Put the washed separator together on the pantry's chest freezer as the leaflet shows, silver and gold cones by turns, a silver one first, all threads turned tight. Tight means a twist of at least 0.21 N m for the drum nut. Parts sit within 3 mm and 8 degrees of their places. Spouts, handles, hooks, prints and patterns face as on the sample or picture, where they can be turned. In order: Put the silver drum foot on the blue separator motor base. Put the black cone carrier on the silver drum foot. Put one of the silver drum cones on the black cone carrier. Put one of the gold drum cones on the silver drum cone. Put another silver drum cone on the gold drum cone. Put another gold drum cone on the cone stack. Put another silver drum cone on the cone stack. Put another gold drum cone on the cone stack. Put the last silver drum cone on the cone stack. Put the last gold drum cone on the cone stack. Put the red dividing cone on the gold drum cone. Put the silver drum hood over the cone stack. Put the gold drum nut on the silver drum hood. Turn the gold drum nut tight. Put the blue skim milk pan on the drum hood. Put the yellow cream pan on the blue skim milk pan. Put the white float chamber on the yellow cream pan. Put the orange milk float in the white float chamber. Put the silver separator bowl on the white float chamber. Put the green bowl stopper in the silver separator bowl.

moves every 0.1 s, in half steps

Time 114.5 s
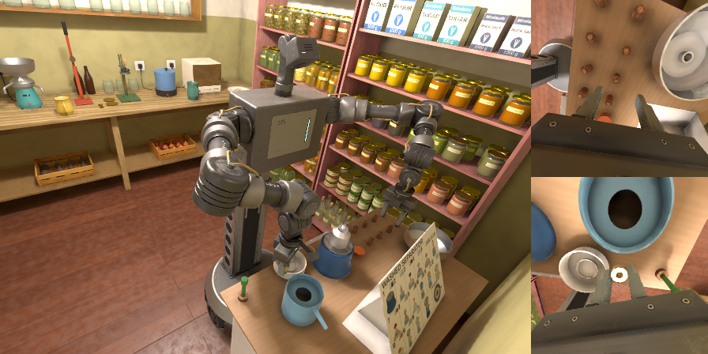C534 R538685395500600500456500410027e490589369 L650682463500600500567500426057e672588514

R530430518500410500500
R536436522500410500500
R540442523500408500500
R543448526500408500500e541452522
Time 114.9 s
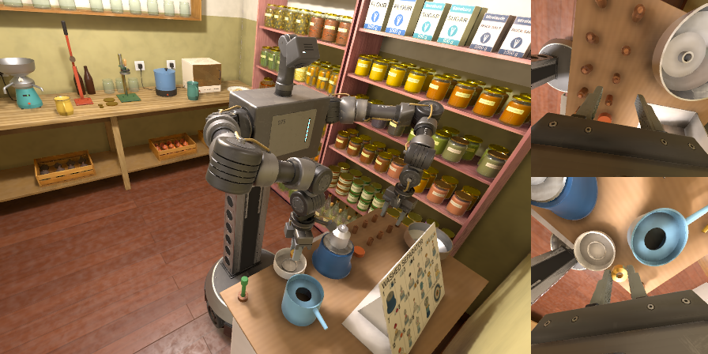C534 R545671399500600500519500402027e496578373 L650682463500600500567500426057e672588513

R548454529501408501500e546456523
R549460531501408501500e548462526
R552464534500408500500e548466526
R555468534500410500500e554470530
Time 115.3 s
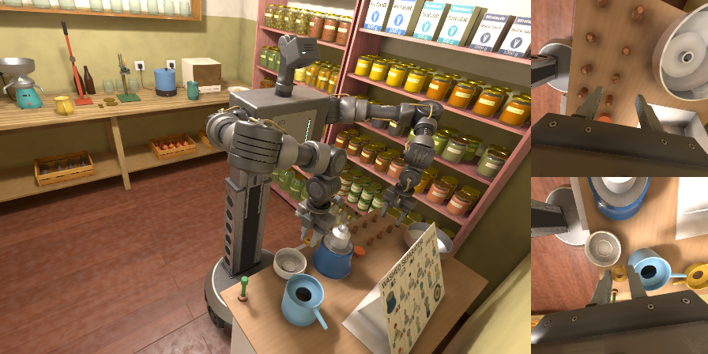C534 R555662405500600500576500435027e506569378 L650682463500600500567500426057e672588514

R558474537500408500500e559476533
R561478537501408499500e556476535
R566482540501410499500e560480540
R570488544500410500500
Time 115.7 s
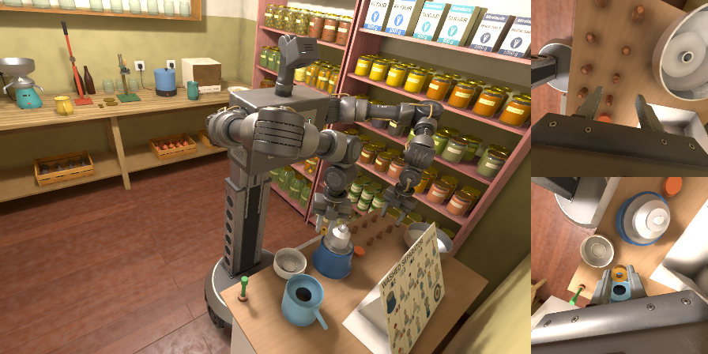C534 R568658413500600500600500494027e519564385 L650682463500600500567500426057e672588514

R574492549500412500500
R580498549501416499500
R570502544501432499500
R552506534499454499500
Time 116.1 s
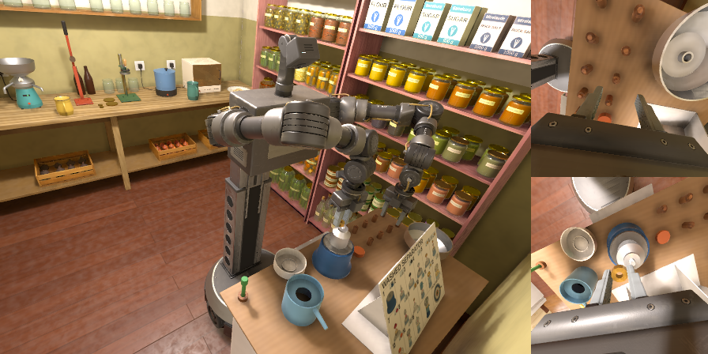C534 R584657423499600500587500550027e533563396 L650682463500600500567500426057e672588514

R532504520499474499500
hold
hold
R499500499
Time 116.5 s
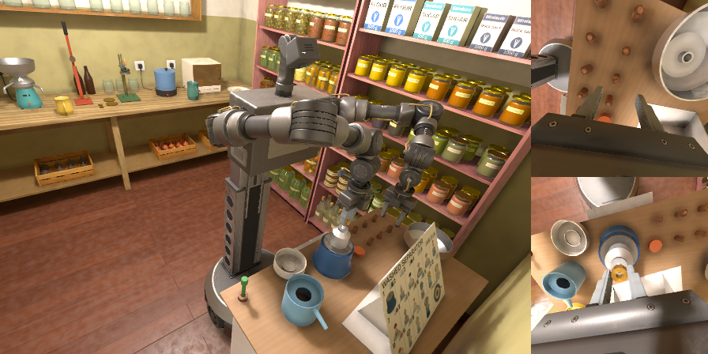C534 R588658425500600500580500560027e537563399 L650682463500600500567500426057e672588514

hold
R500502500
R500508500
R499516499
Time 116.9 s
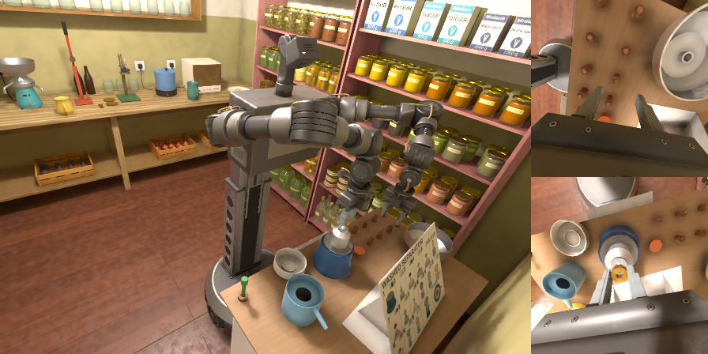C534 R588658425500600500580500559027e537564399 L650682463500600500567500426057e672588514

R499522499
R497522500
R499514501
hold
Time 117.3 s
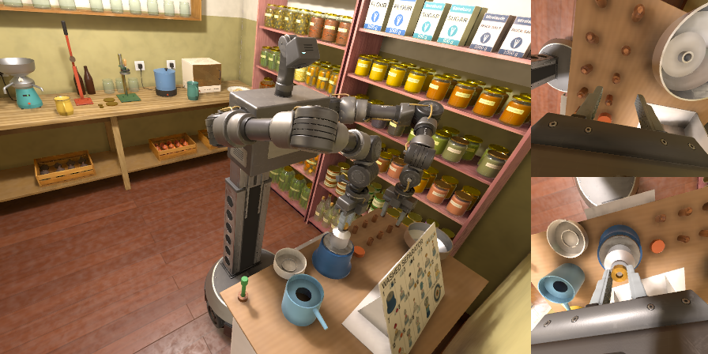C534 R588662425500600500580500559027e538567398 L650682463500600500567500426057e672588514

hold
R500502500500516500500
R500502500500536500500
R500502500500568500500
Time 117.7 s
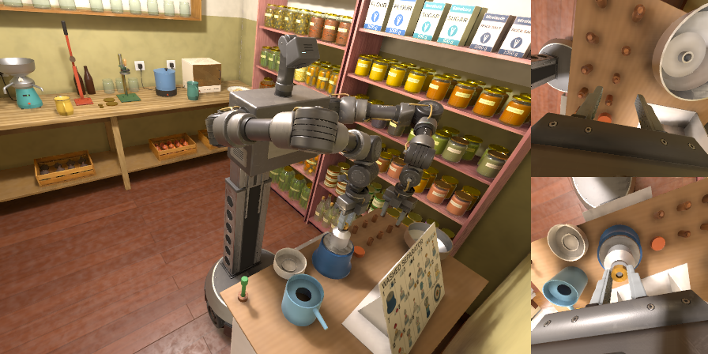C534 R588662425500600500587500550027e538567398 L650682463500600500567500426057e672588514

R500502500500596500500
R500502500500610500500
R500502500500612500500
R499502499500614500500e499500499
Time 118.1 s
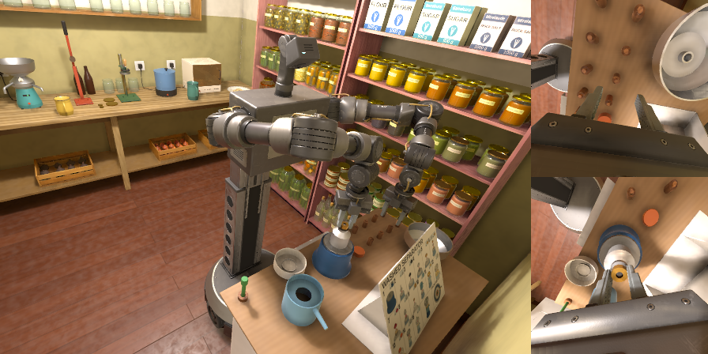C534 R588662425499600500598500480027e539572396 L650682463500600500567500426057e672588514

R499502499500614500500
R500502500500614500500e499506496
R500502500500612500500e500498500
R500502500500612500500
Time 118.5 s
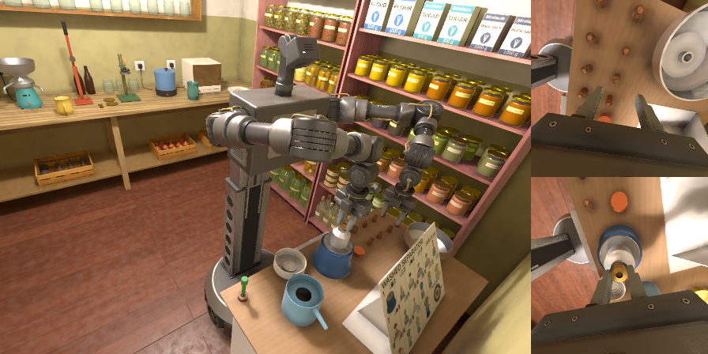C534 R588662425500600500553501415027e538571396 L650682463500600500567500426057e672588514

R500502500499612499500e499502499
R500502500500614500500e499496501
R499500499500612500500
R500500500500612500500e501498501
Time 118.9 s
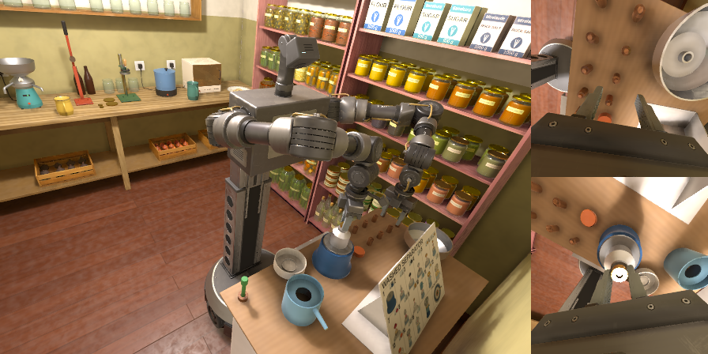C534 R588663425500600500476500403027e538571396 L650682463500600500567500426057e672588514

R500500500500612500500e503498503
R500500500500612500500
R500500500500612500500e500502500
R499500499500614500500e501494504
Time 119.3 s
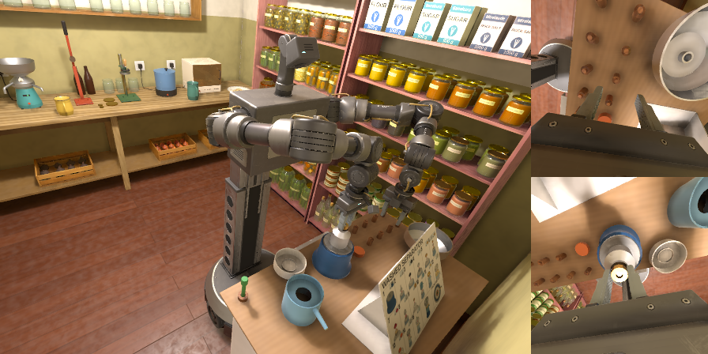C534 R588663425500600500414500450027e538572396 L650682463500600500567500426057e672588514

R500500500500612500500
R500500500500612500500e501498501
R500500500500612500500
R500500500500612500500e501506499
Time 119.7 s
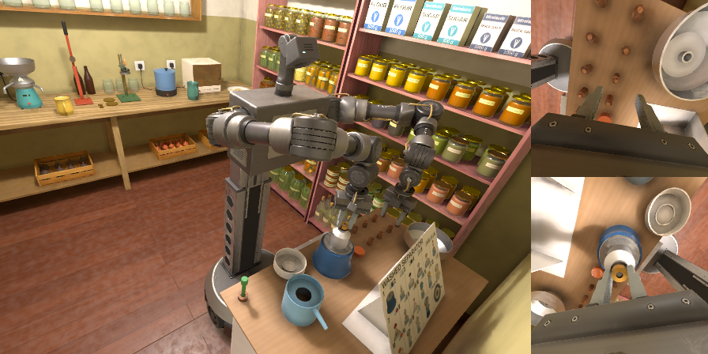C534 R588663425500600500404500527027e538571396 L650682463500600500567500426057e672588514

R500500500500612500500e500496503
R500500500500612500500e500494503
R500500500500612500500e500502500
R500500500500612500500e500498500
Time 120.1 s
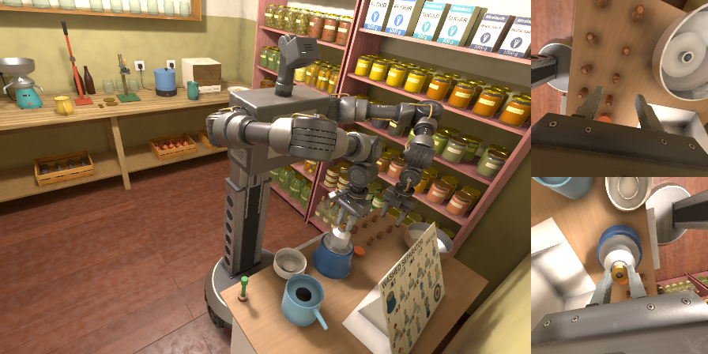C534 R588663425500600500453500588027e538572396 L650682463500600500567500426057e672588514

R499500499500612500500
R500500500500612500500e500512494
R500500500500604500500
R500500500500566500500
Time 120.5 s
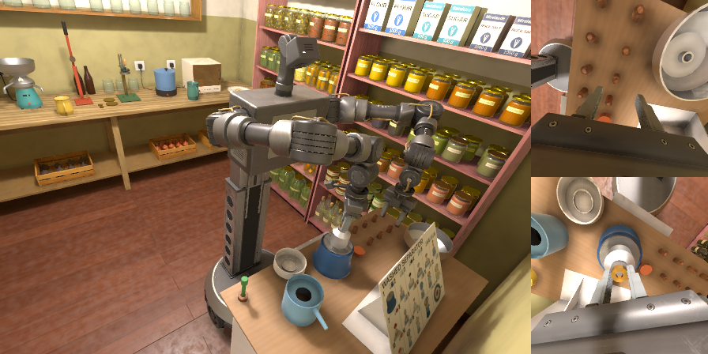C534 R588663425500600500529500596027e539574395 L650682463500600500567500426057e672588514

R500500500500526500500
hold
hold
R500500500500500500510
R500500500500500500506
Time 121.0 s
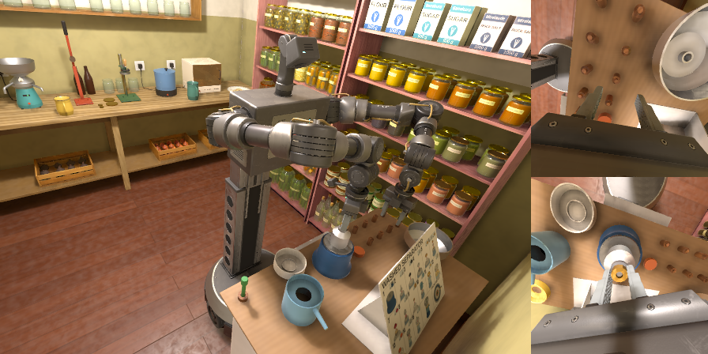C534 R588663425500600500540500592027e539574395 L650682463500600500567500426057e672588514

hold
hold
R499500499500494500500
R497500500500456500500
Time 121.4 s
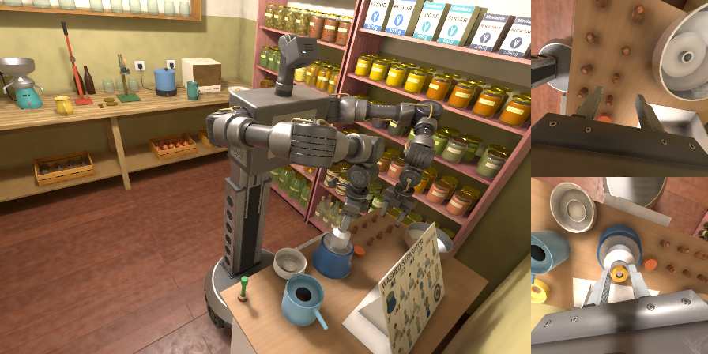C534 R588663425500600500538500592033e539574395 L650682463500600500567500426057e672588514

R499498501500412500500e498478507
R500498500500388500500
R500500500500384500500
R500500500500386500500e499478511
